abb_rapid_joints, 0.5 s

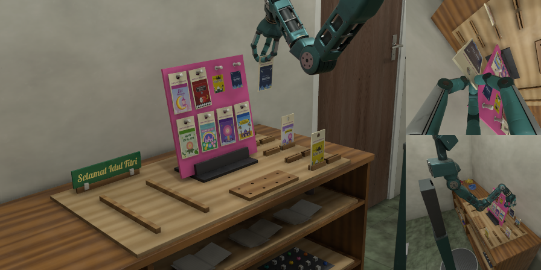R joints 14 34 104 -24 -92 -133, 597 -159 368, 35 4 -94, -41 91 -11, 2, tips 0 -8 153, 9 5 148, -8 5 153. Torso joints 838. Base. Camera -566 1298 676, 68 -67 -30, -71 -70 -4
MoveAbsJ [14.3,33.5,103.8,-23.9,-92.0,-133.1], vmax, fine, tool0;
g_MoveTo 2.2;
Set_thumb [0.0,-8.5,152.5];
Set_index [9.3,5.3,147.9];
Set_middle [-7.8,4.5,152.7];
Set_torso [838.3];
Set_base [0.0,0.0,0.0];

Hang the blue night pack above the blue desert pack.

MoveAbsJ [1.9,28.1,116.3,-32.8,-101.6,-130.2], vmax, fine, tool0;
g_MoveTo 0.6;
Set_thumb [0.0,-3.4,150.0];
Set_index [-6.0,-3.2,136.9];
Set_middle [-3.2,1.7,150.9];
